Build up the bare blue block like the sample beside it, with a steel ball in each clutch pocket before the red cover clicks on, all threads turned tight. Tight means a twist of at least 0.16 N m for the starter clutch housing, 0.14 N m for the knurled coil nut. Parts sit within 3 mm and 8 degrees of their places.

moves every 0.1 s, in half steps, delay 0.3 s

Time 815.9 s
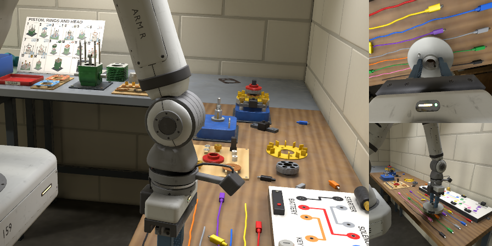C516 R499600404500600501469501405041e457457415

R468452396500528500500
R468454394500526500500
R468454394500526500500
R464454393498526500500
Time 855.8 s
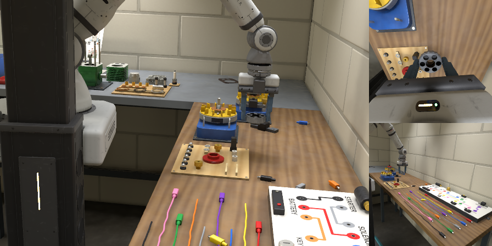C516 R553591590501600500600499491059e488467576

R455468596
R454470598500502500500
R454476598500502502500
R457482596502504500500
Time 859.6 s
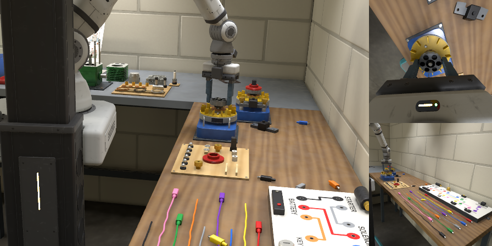C516 R532594634500600500581500441059e479468598

R500502502500622500500
R502502500500622498500
R502502500500622498500
R502502500500622500500
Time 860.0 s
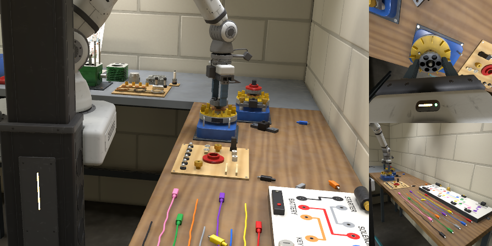C516 R532594634500600500511500401059e479468598

R500502500500622500500
R500502500500622500500
R500502500500622500500
R500502500500622500500
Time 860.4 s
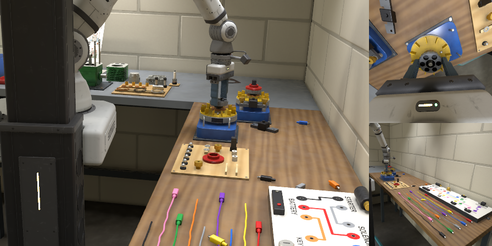C516 R532594634500600500434500425059e479468598

R500502500500620498500
R500502500500620498500
R500502500500620498500
R500502500500614498500
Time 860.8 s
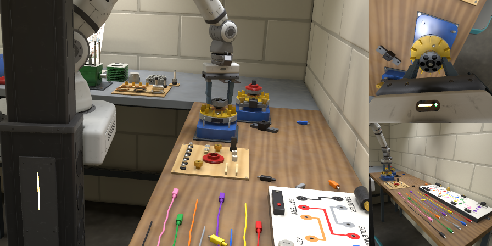C516 R532594634500600500400500499059e479468598

R500502500500576498500
hold
hold
R500502500500500500500
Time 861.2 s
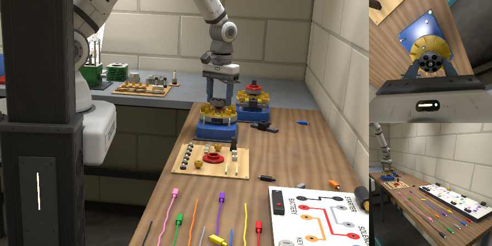C516 R532594634500600500424500565059e479468598

hold
hold
hold
R500498500500500500500
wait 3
R500500500500500500510
R500500500500500500507
hold
hold
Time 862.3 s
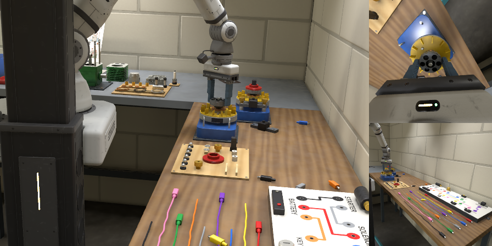C516 R532594634500600501426500568059e479468598

R500500500500482500500
R500502500500440500500
R500504500500400500500
R500502500500382500500
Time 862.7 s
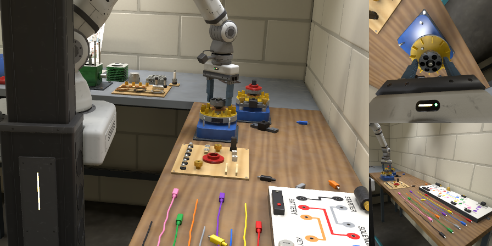C516 R532594634500600501426500567066e479468598

R500500500500380500500
R500498500500380500500
R500500500500380500500
R500500500500380500500
